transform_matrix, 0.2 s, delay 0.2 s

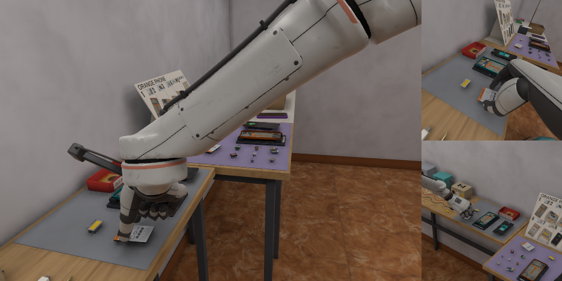R 673 170 35, 36 22 -90, 54 -84 0, 23, tips 21 35 177, 21 98 178, 9 61 105, -14 57 94, -30 56 85. Camera 199 419 409, 63 -69 -35, -75 -66 -5
matrix: 0.763 0.535 0.362 0.673 0.486 -0.845 0.224 0.170 0.426 0.005 -0.905 0.035; gripper: 0.023; thumb: 0.021 0.035 0.177; index: 0.021 0.098 0.178; middle: 0.009 0.061 0.105; ring: -0.014 0.057 0.094; little: -0.030 0.056 0.085

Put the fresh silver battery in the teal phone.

matrix: 0.763 0.535 0.362 0.673 0.486 -0.845 0.224 0.170 0.426 0.005 -0.905 0.030; middle: 0.009 0.062 0.105; ring: -0.014 0.057 0.093
